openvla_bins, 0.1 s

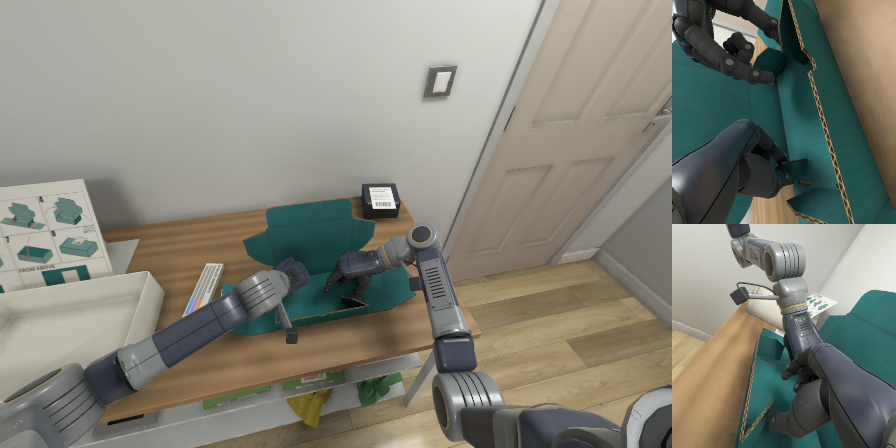R 9 168 674, -40 75 52, -92 -31 -26, 28, tips 14 17 125, 15 77 126, 6 44 74, -10 40 66, -21 39 59. L -130 163 727, -41 33 85, -76 39 -51, 0, tips 10 -41 124, 16 -53 125, 6 -45 63, -10 -43 56, -22 -42 51. Base. Camera 658, 0 -72 -69

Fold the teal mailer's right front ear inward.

125 134 125 129 124 123 71 128 128 128 128 128 128 128 128 128 128 128 128 128 128 128 128 128 128 128 128 128 0 128 128 128 128 128 128 128 128 128 128 128 128 128 128 128 128 128 128
